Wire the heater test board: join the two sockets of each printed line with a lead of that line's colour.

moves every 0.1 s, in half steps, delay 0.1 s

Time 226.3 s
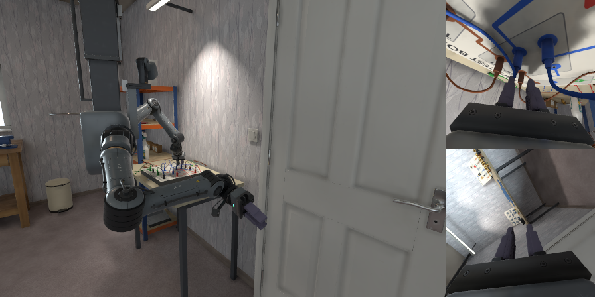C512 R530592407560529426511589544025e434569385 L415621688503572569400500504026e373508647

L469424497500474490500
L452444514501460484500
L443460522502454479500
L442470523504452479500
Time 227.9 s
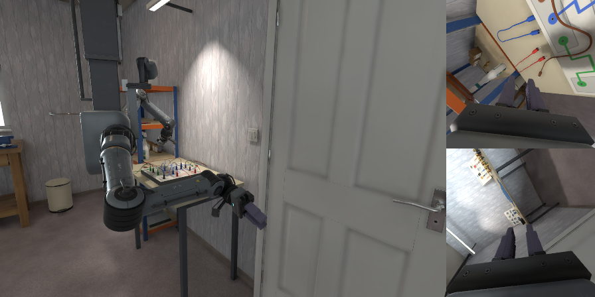C512 R530592407561529426511589544025e434569385 L370596698459570559480556420026e352493642

L447488503519456484500e489496498
L447490501521456483500e485498499
L447488501521454483500e500490492
L449488501521456485500e502488491
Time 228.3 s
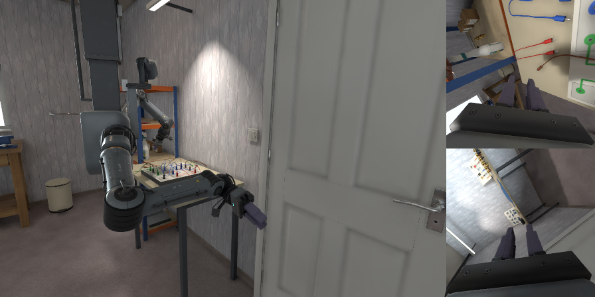C512 R530592407561529426511589544025e434569385 L358593699449568553515567428026e351492641

L451488498523456485500e493496497
L450488496524456487500e499492494
L450488495524456487500e507490492
L454488494524456487500
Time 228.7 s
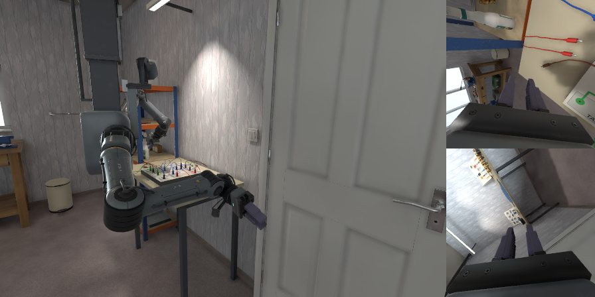C512 R530592407561529426511589544025e434569385 L348591699441567546542574447026e350490639

L453488492524456489500e495496497
L453490492527456490500e509492494
L455490489528458490500e503494495
L456492487527458490500e494498499
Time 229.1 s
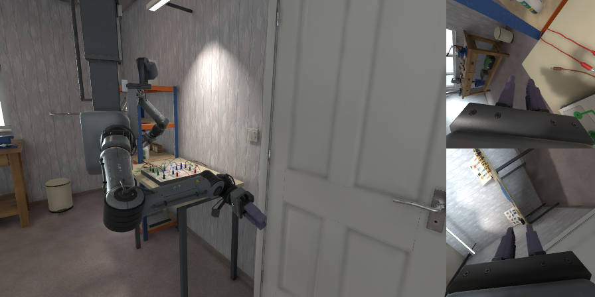C512 R530592407560529426511589544025e434569385 L336588697432564536564575485026e351488638

L456496487527456492500e506498499
L456500487529456492500e506502501
L460504484529458494500e493508506
L460508484529458494500e501508506
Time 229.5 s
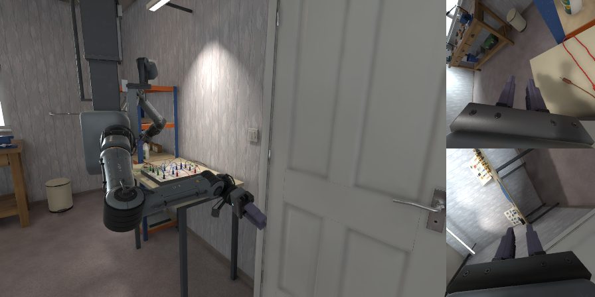C512 R530592407560529426511589544025e434569385 L326587694426563526568570523026e351488638

L459514482529458494500e510508506
L461516482530458496500
L463520481530458498500e497518513
L463520481530458498500e508514510
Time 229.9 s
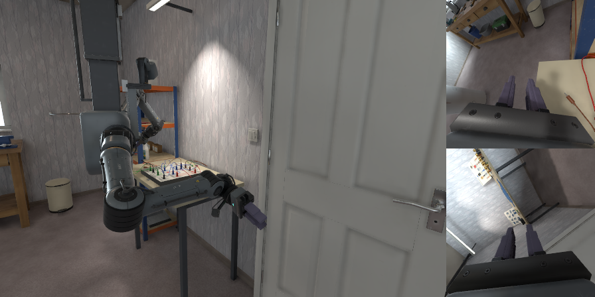C512 R530592407560529426511589544025e434569385 L317590690423561515557557559026e350490639

L465520479531458500500e501516512
L467520479531458500500e491520514
L466518477529460500500e502514510
L471512480527464502500e503510505
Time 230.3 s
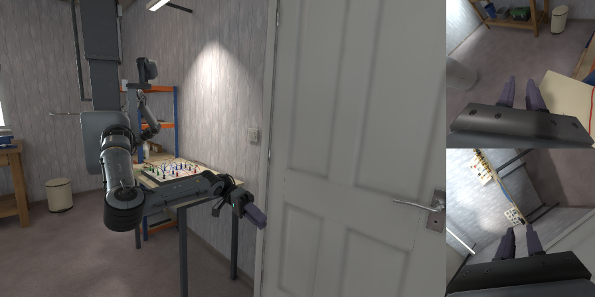C512 R530592407560529426511589544025e434569385 L309595686420560503533539586026e350494642

L481506486521474502500e495508505
L492504493508488500500
hold
L500500500500500500500
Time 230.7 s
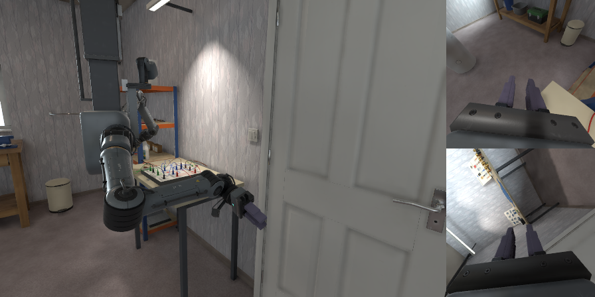C512 R530592407560529426511589544025e434569385 L305596683420559497515526595026e350495643

hold
hold
B505501498
B516503492
B531506484
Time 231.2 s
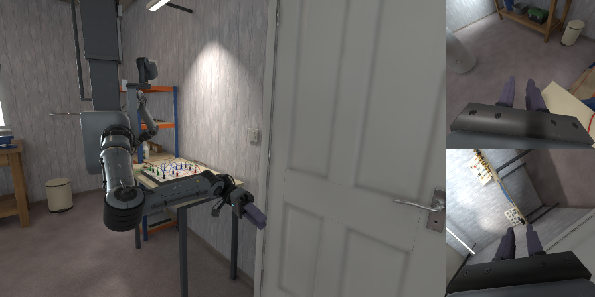C512 R530592407560529426511589544025e434569385 L305596683419559496515526595026e350495644

B543507477
L509498504 B548508475
B544508477
B533506483
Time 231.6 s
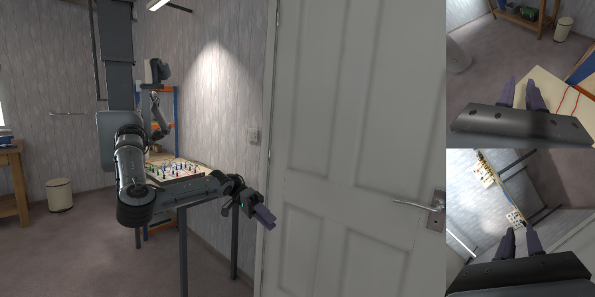C512 R539592406556529422514589543025e441569390 L332596696420559502521526594026e374495653

B517503491
hold
hold
hold
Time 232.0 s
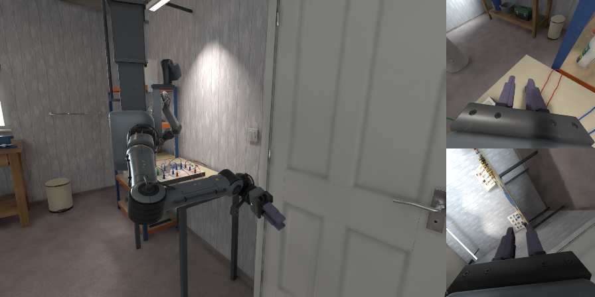C512 R544592405553529420515589543025e445569393 L347596702420559504524526594026e387495658

hold
hold
hold
hold
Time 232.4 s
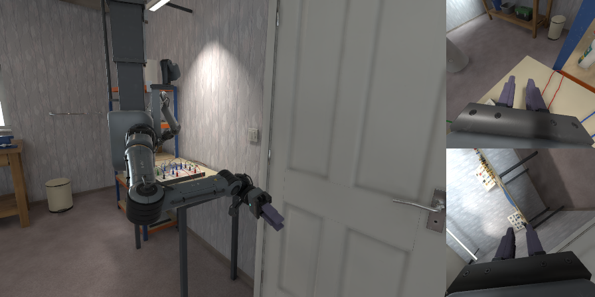C512 R543592405553529420515589543025e445569393 L345596701420559504524526594026e386495658

hold
L503502501501500497500
L509512501508496491500
L519524500513490483500
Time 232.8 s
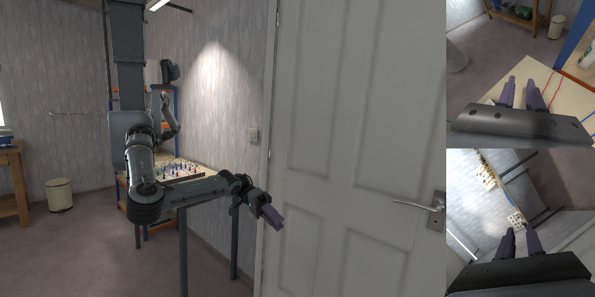C512 R543592405553529420515589543025e445569393 L346597702420560504524526594026e386495658

L534544500516490478500
L546558500518490477500
L544562500519492479500
L530556503517492480500
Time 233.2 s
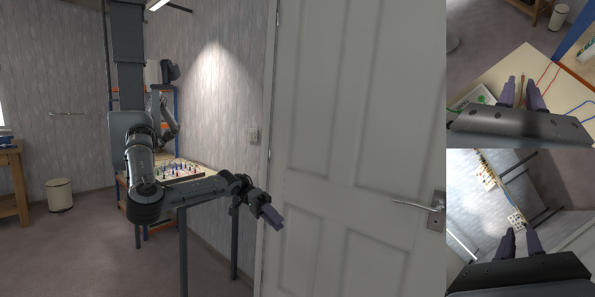C512 R543592405553529420515589543025e445569393 L353605702429571507520511597026e380497659

L511546503510496486500
L497534503504498494500
L492524502
L492518501
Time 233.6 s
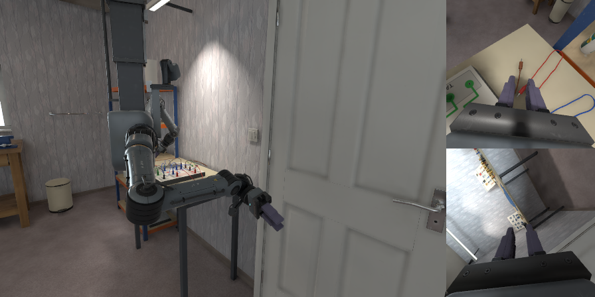C512 R543592405553529420515589543025e445569393 L356616702436577510516500599026e376502661

hold
L498502501
hold
hold
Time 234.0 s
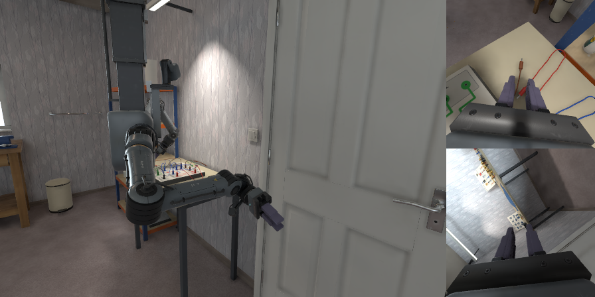C512 R543592405553529420515589543025e445569393 L355618702437577510516500599026e376503662

hold
L466514507501500502500
L434532511501500504500
L426548511503498510500
L434554511502496512500
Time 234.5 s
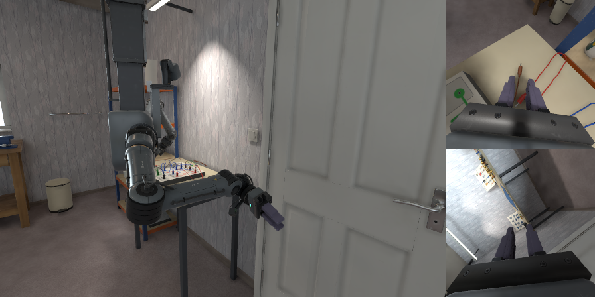C512 R543592405553529420515589543025e445569393 L350621703436576510516500599026e374506663

L458552505501498510500
L482544502502500506500
L494534502
L498524501
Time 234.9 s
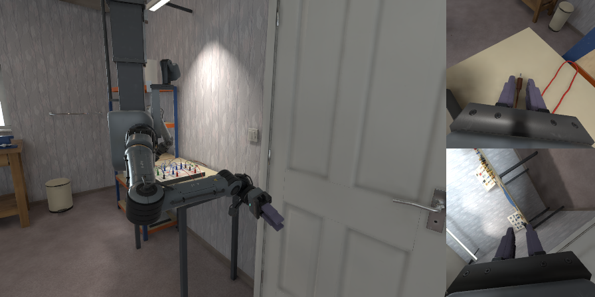C512 R543592405553529420515589543025e445569393 L338633705430571510514500599026e372518667

L500512500
hold
hold
L500500500500500500475
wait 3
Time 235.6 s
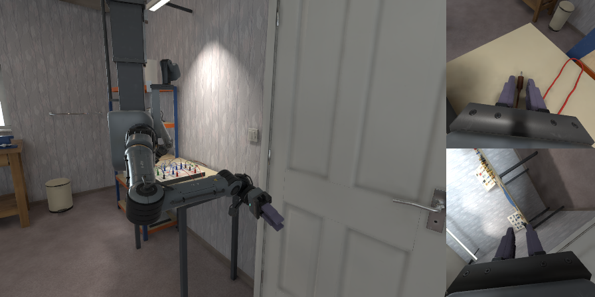C512 R543592405553529420515589543025e445569393 L338636705430571510515500599026e371522668

hold
hold
hold
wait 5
L500494500
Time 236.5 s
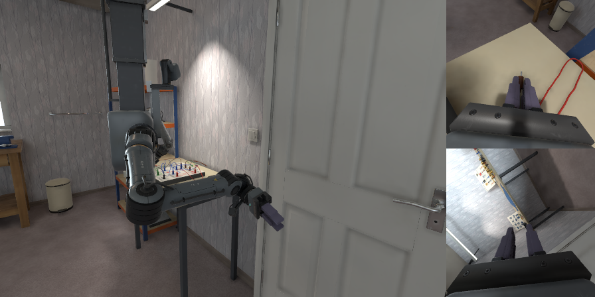C512 R543592405553529420515589543025e445569393 L338636705430571510515500599011e371522668

L504468501e515466493
L507438502499500496500
L512416505498500480500
L515406501494500462500
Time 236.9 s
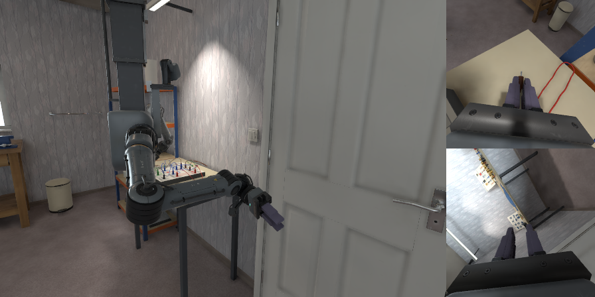C512 R543592405553529420515589543025e445569393 L339627705432573510515500599011e374514666

L518412498489506453500
L523426495488516451500
L536442495488520451500
L552454498488522451500
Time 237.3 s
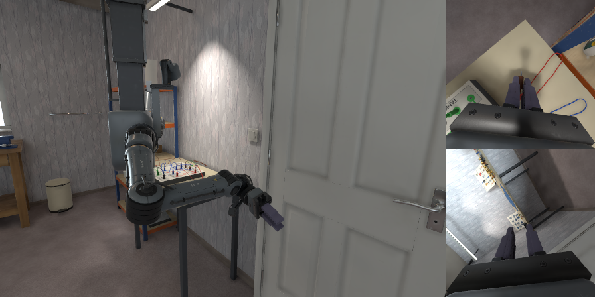C512 R543592405553529420515589543025e445569393 L344609705462592508523500597011e366489651

L570464501485524454500
L582472501483524455500
L595482503481524456500
L602488505480526458500
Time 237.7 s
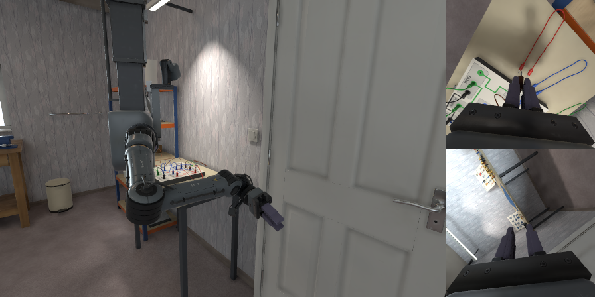C512 R543592405553529420515589543025e445569393 L357602705493600502538500593011e355483642

L603494507479528461500
L599496506477528461500
L588498505473528462500
L576500507472528465500
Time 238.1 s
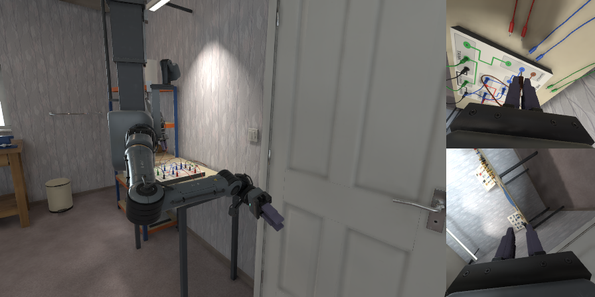C512 R543592405553529420515589543025e445569393 L380600706523596484557500582011e352490648

L564504509473530467500
L553506508471532469500
L545510509471534474500
L536518507472534479500
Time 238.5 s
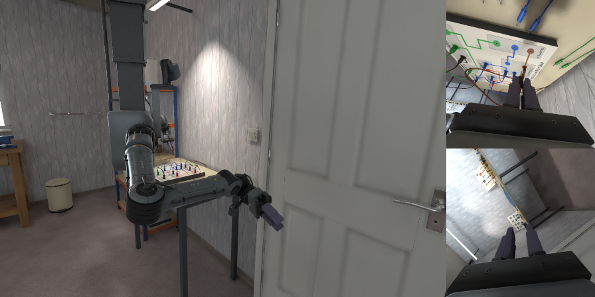C512 R543592405553529420515589543025e445569393 L395600708538581456575500566011e358505659

L525536505482530489500
L517552501494526496500
L510558499499520498500e526554517
L504558499500510500500e513552513
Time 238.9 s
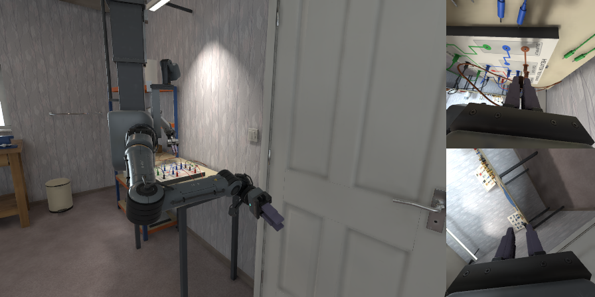C512 R543592405553529420515589543025e445569393 L401608709533570437589500546011e370521668

L500550500
L501536502
L501522502
hold
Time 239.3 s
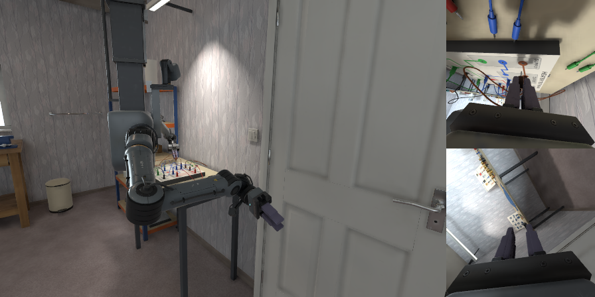C512 R543592405553529420515589543025e445569393 L401619709530570435591500542011e372531670

L500502500
hold
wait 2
L500510500
L499518498
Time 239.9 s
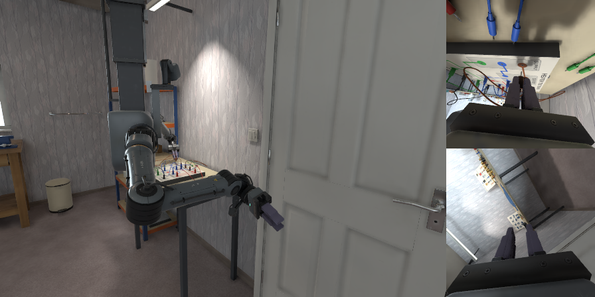C512 R543592405553529420515589543025e445569393 L401620709530570436591500542011e372531670

L499520498
L500516500
L500514500
L500514500
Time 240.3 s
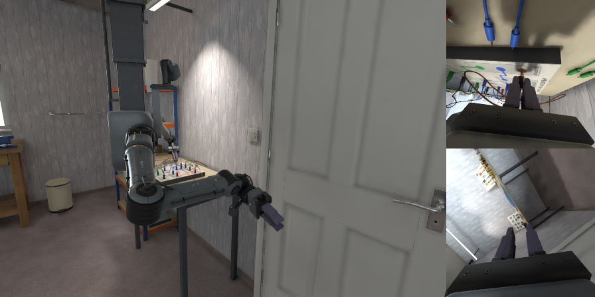C512 R543592405553529420515589543025e445569393 L401623709530570436591500542011e372534670

hold
L501506497
hold
hold
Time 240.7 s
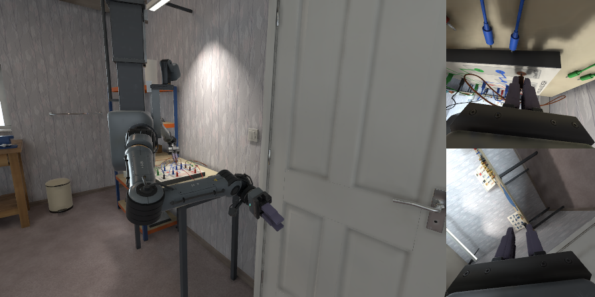C512 R543592405553529420515589543025e445569393 L401625709530570436591500542011e372536670

L500508500503500501500
L499516498
L497518499
L497522499
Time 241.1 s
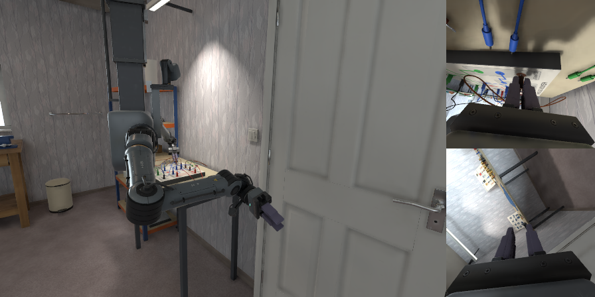C512 R543592405553529420515589543025e445569393 L401626709530571436591500542011e373536670

hold
hold
hold
L500518494508498504500
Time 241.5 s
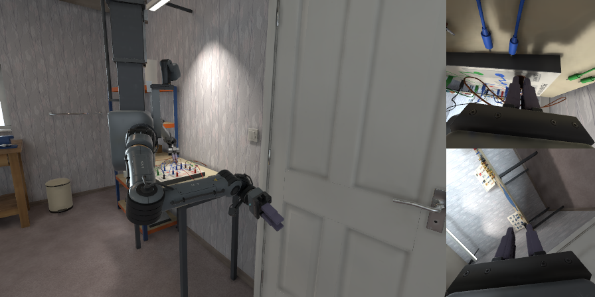C512 R543592405553529420515589543025e445569393 L401627709530570435591500542010e373538670

L502520493510500505500
L504522494503500501500
L503522495495498497500
L499520498497498499500
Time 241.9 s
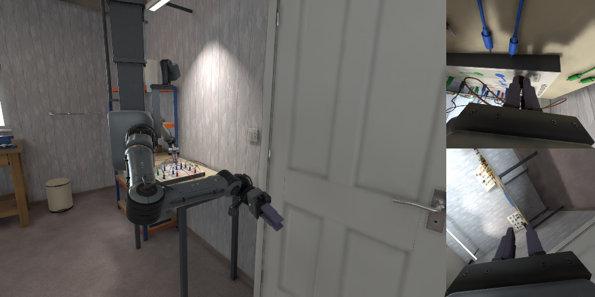C512 R543593406553529420515589543025e445569393 L401627709529572436591500541010e373537670

L499520496505498503500
L499520496510498505500
hold
hold
